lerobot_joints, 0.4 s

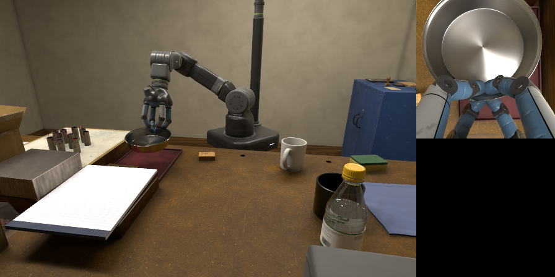R joints -30 -62 -76 109 117 -68 -34, 141 -488 115, 29 -30 -91, -95 -2 -30, 4, tips 0 -11 142, 9 -2 142, -1 9 142, -9 1 141. Camera 979 -807 404, -79 51 -34, 55 84 -1
{"j1.pos": -30.1, "j2.pos": -61.5, "j3.pos": -75.7, "j4.pos": 109.4, "j5.pos": 117.1, "j6.pos": -68.4, "j7.pos": -34.1, "grip.pos": 3, "thumb_x.pos": 0.0, "thumb_y.pos": -10.8, "thumb_z.pos": 142.5, "index_x.pos": 8.9, "index_y.pos": -1.8, "index_z.pos": 141.8, "middle_x.pos": -1.3, "middle_y.pos": 9.3, "middle_z.pos": 141.7, "ring_x.pos": -9.3, "ring_y.pos": 1.4, "ring_z.pos": 141.3}

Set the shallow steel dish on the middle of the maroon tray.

{"j1.pos": -25.3, "j2.pos": -65.6, "j3.pos": -79.7, "j4.pos": 113.3, "j5.pos": 113.3, "j6.pos": -64.6, "j7.pos": -37.1, "grip.pos": 0, "thumb_x.pos": 0.0, "thumb_y.pos": 1.9, "thumb_z.pos": 133.7, "index_x.pos": -9.1, "index_y.pos": 3.9, "index_z.pos": 129.7, "middle_x.pos": -0.2, "middle_y.pos": -10.4, "middle_z.pos": 127.9, "ring_x.pos": 10.4, "ring_y.pos": -0.4, "ring_z.pos": 127.5}
